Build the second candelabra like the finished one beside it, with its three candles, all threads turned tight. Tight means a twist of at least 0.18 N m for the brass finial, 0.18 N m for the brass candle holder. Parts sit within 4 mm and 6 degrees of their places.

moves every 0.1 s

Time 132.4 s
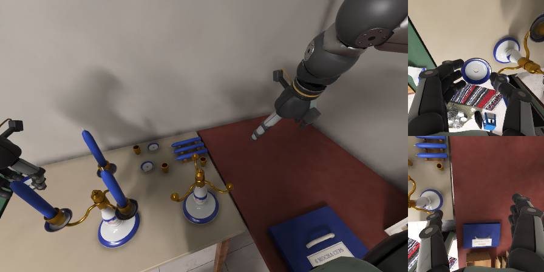C541 R553577346499594535591486539126t500425645i523574647m500574647r477574647e619512290 L394590310498600500600502501051t500535645i523469647m500467647r477473646e376507238

L533458511500504500500e533466510
L537461511500504499500e532471511
L538465509500505499500
L541466508500505500500e532477510
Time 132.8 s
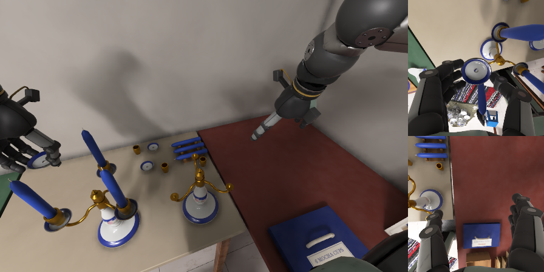C541 R553577346499594535591486539126t500425645i523574647m500574647r477574647e619512290 L410573314499600500600501494051t500535645i523469647m500467647r477473646e389494241

L543468505500505500500e535475506
L544470501500506500500e532480504
L545472498500506499500e527485504
L546474494500507499500
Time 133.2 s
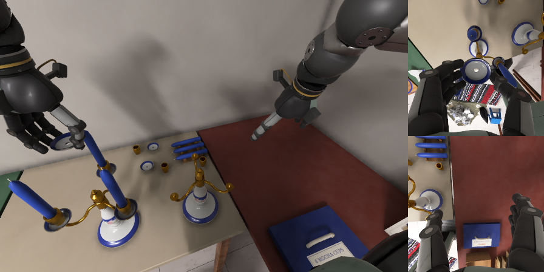C541 R553577346499594535591486539126t500425645i523574647m500574647r477574647e619512290 L430560315498600500599502485051t500535645i523469647m500467647r477473646e402485243

L547476490500508499500
L547481486500509500500
L548485485500512500500
L547490485500516499500
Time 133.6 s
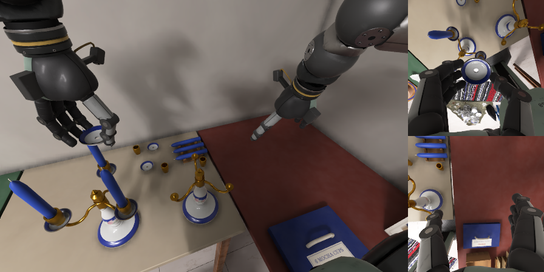C541 R553577346499594535591486539126t500425645i523574647m500574647r477574647e619512290 L451553310498600501595502469051t500535645i523469647m500467647r477473646e412480242

L547496486500520499500
L542509490500524499500
L537522495500526499500
L528536499500523500500
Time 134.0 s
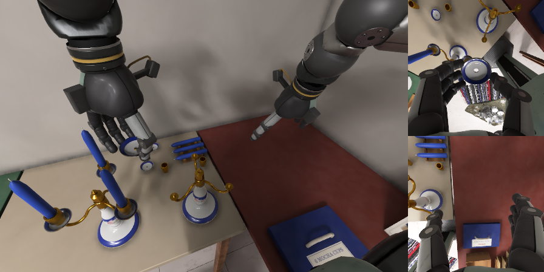C541 R553577346499594535591486539126t500425645i523574647m500574647r477574647e618512290 L469559307498600501578502438051t500535645i523469647m500467647r477473646e418480246

L519546501500518500500
L510550501500512499500
L505552500500509499500
L503552499500506499500
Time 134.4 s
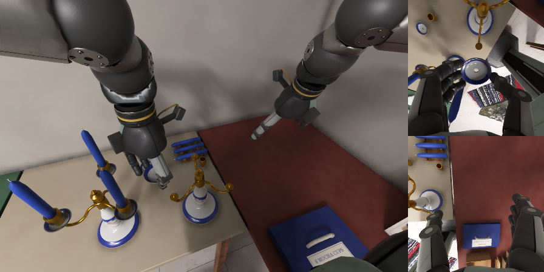C541 R553577346499594535591486539126t500425645i523574647m500574647r477574647e618512290 L473582308498600500566501425051t500535645i523469647m500467647r477473646e417487258

L502551499e500519525
L501542499501502500500
L500532498
L499522498
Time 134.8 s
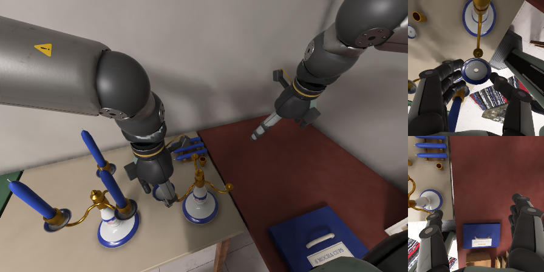C541 R553577346499594535591487539126t500425645i523574647m500574647r477574647e618512290 L474599308498600501564502423051t500535645i523469647m500467647r477473646e417494267

L499514498
L499508499i500505499
L499505499
L499502499
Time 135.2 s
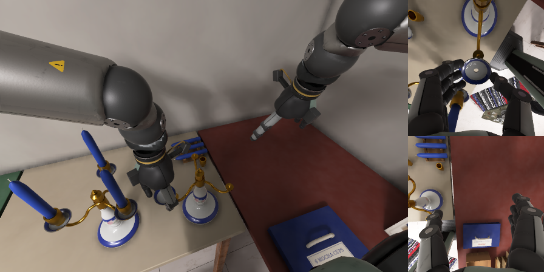C541 R553577346499594535591486539126t500425645i523574647m500574647r477574647e619512290 L474602308499600501564502423051t500535645i523469647m500467647r477473646e417496269

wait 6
L499500498
hold
hold
L499499499
hold
L500499499
L504501502500500499500
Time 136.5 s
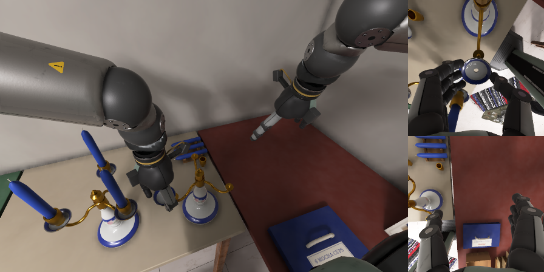C541 R553577346499594535591486539126t500425645i523574647m500574647r477574647e619512290 L474603308498600501564502423051t500535645i523470647m500467647r477473646e417496269

L509502505
L509502505
L508502504500500499500
L505501503
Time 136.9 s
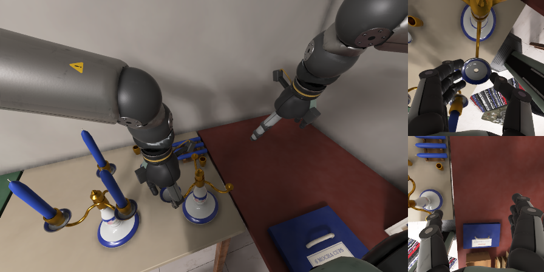C541 R553577346499594535591486539126t500425645i523574647m500574647r477574647e618512290 L477604310500600501564501423051t500535645i523470647m500467647r477473646e420498272

L503501501
hold
L500499499
hold
hold
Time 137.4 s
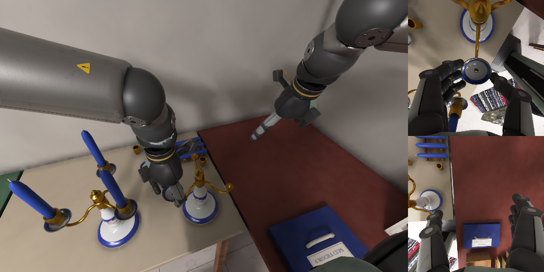C541 R553577346499594535591486539126t500425645i523574647m500574647r477574647e618512290 L478604311500600501564501423051t500535645i523470647m500467647r477473646e421498272

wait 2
L499501498
hold
L500501499
L500500499
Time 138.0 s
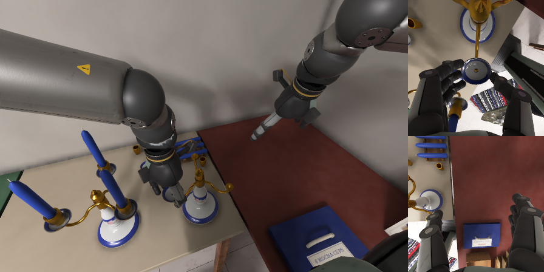C541 R553577346499594535591486539126t500425645i523574647m500574647r477574647e619512290 L478605311500600501564501423051t500535645i523470647m500467647r477473646e421498273

hold
L499500499
hold
L499501498
hold
